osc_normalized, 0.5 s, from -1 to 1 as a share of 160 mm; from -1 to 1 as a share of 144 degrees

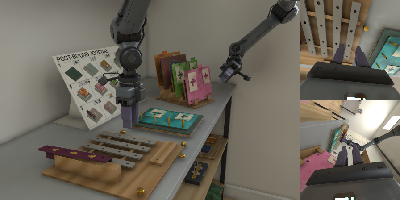R 267 -235 959, 5 99 -9, -58 11 81, 19. L 477 280 897, 0 -1 -100, -1 -100 1, 36. Base. Camera 87 997 1220, 39 -87 -29, -91 -41 -1

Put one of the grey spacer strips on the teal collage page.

[0.403, -0.609, 0.354, -0.052, -0.077, 0.045, 0.60, 0.002, 0.009, -0.002, 0.000, 0.000, 0.000, 0.24, 0.000, 0.000, 0.000]
